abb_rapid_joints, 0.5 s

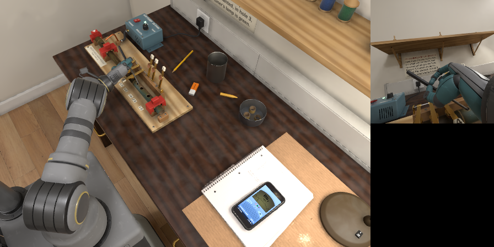R joints -47 79 25 73 36 -87 18, 462 476 109, 74 62 -27, 66 -56 51, 0, tips 16 30 91, 17 46 92, 5 38 52. Torso joints 550. Base. Camera 157 -303 884, 33 45 -83, 80 -60 0
MoveAbsJ [-47.0,78.8,25.1,72.6,35.5,-87.3,18.0], vmax, fine, tool0;
g_MoveTo 0.0;
Set_thumb [16.1,30.1,90.6];
Set_index [17.2,45.6,92.3];
Set_middle [5.4,37.8,52.4];
Set_torso [549.9];
Set_base [0.0,0.0,0.0];

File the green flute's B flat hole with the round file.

MoveAbsJ [-46.6,79.0,24.8,73.5,35.2,-87.8,18.9], vmax, fine, tool0;
g_MoveTo 0.1;
Set_thumb [16.9,37.3,87.3];
Set_index [17.5,38.6,88.0];
Set_middle [5.4,37.9,52.3];
